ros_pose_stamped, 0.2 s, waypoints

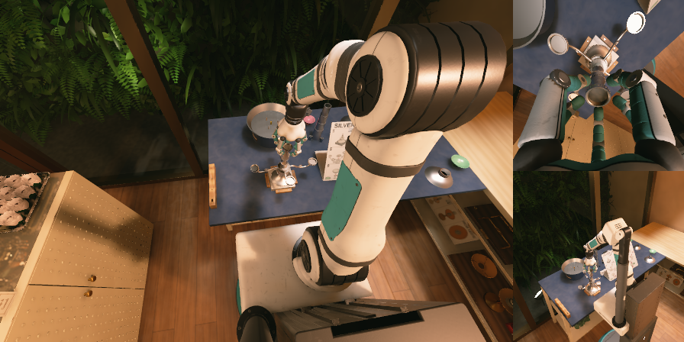R 487 -18 269, 0 0 -100, -96 27 0, 50, tips 0 -33 147, 32 -10 146, 20 27 147, -19 26 147, -31 -10 147. Base. Camera 10 177 896, 52 -8 -85, -14 -99 0
pose: {position: {x: 0.4872, y: -0.0179, z: 0.2688}, orientation: {x: 0.603, y: -0.798, z: -0.001, w: 0.001}}
gripper: {position: 0.0496}
thumb: {thumb_x: 0.0000, thumb_y: -0.0330, thumb_z: 0.1471}
index: {index_x: 0.0318, index_y: -0.0102, index_z: 0.1465}
middle: {middle_x: 0.0196, middle_y: 0.0265, middle_z: 0.1468}
ring: {ring_x: -0.0190, ring_y: 0.0264, ring_z: 0.1466}
little: {little_x: -0.0311, little_y: -0.0100, little_z: 0.1469}
base: {forward: 0.0000, left: 0.0000, turn_left: 0.000}

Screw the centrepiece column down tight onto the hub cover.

pose: {position: {x: 0.4872, y: -0.0178, z: 0.2687}, orientation: {x: 0.602, y: -0.799, z: -0.001, w: 0.001}}
gripper: {position: 0.0369}
thumb: {thumb_x: 0.0000, thumb_y: -0.0243, thumb_z: 0.1471}
index: {index_x: 0.0253, index_y: -0.0087, index_z: 0.1465}
middle: {middle_x: 0.0150, middle_y: 0.0204, middle_z: 0.1468}
ring: {ring_x: -0.0150, ring_y: 0.0208, ring_z: 0.1466}
little: {little_x: -0.0235, little_y: -0.0075, little_z: 0.1469}
base: {forward: -0.0001, left: 0.0001, turn_left: 0.000}
